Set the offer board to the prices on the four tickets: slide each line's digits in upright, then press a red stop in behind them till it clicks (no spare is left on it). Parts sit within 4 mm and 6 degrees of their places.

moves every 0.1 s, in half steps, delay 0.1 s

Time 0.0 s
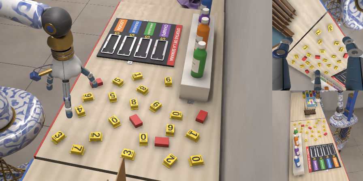C542 R448663424501600500493500600142t500418647i571541647m429541647e370596449

hold
R500496500
R500484500e500484500
R500468500e500466500
R500454500e500456500
R500444500e500456500
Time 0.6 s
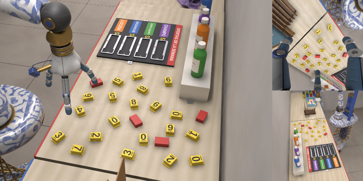C542 R448657424501600500493500600142t500418647i571541647m429541647e370590449

R500448500e500456500
R500454500e500456500
R500460500e500456500
R500456500e500456500
R500454500e500456500
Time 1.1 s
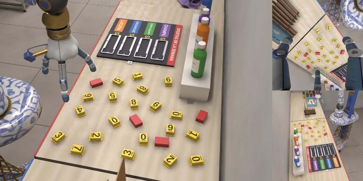C542 R448644424501600500493500600142t500418647i571541647m429541647e370579449

R500456500e500456500
R500464500e500456500
R500476500e500462500
hold
hold
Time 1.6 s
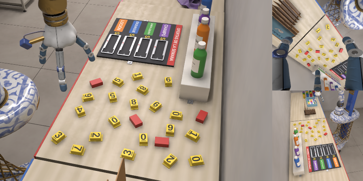C542 R448636424501600500493500600142t500418647i571541647m429541647e370569449

hold
hold
hold
B500501499
B501506497
B503514492
